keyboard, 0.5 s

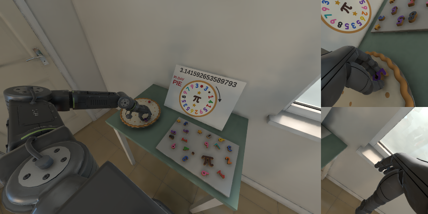R 528 255 124, 0 100 0, 57 0 82, 81, tips 13 -10 103, 18 89 104, 3 90 105, -11 90 102, -24 88 86. L -93 530 446, 0 100 0, -92 0 -39, 16, tips 13 -25 104, 20 -53 105, 5 -54 105, -8 -34 50, -18 -34 45. Base. Camera 583, 0 69 72, 100 0 0

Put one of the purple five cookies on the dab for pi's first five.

L> r2 z3 thumb -1 7 2 index 0 -6 1 middle 0 -5 1
